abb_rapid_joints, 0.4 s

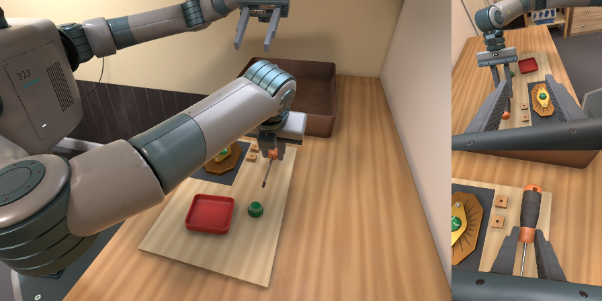R joints 90 33 -82 84 -76 69 -29, 719 -76 865, 11 52 -85, 98 -21 0, 26. L joints 96 36 -71 74 -40 81 -57, 656 80 1079, -19 -84 -50, -98 22 0, 63. Torso joints 521. Base. Camera 674 -621 1256, -10 81 -58, 99 11 -2
T_ROB_R: MoveAbsJ [90.0,33.2,-81.9,83.7,-76.1,69.4,-29.1], vmax, fine, tool0;
T_ROB_R: g_MoveTo 26.3;
T_ROB_L: MoveAbsJ [95.8,35.7,-71.1,73.5,-40.0,81.1,-57.5], vmax, fine, tool0;
T_ROB_L: g_MoveTo 63.0;
Set_torso [521.0];
Set_base [0.0,0.0,0.0];

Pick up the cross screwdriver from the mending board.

T_ROB_R: MoveAbsJ [89.0,42.9,-74.1,98.5,-69.6,60.6,-25.0], vmax, fine, tool0;
T_ROB_R: g_MoveTo 16.3;
T_ROB_L: MoveAbsJ [94.4,34.8,-71.7,76.7,-41.5,77.5,-56.1], vmax, fine, tool0;
T_ROB_L: g_MoveTo 59.0;
Set_torso [522.8];
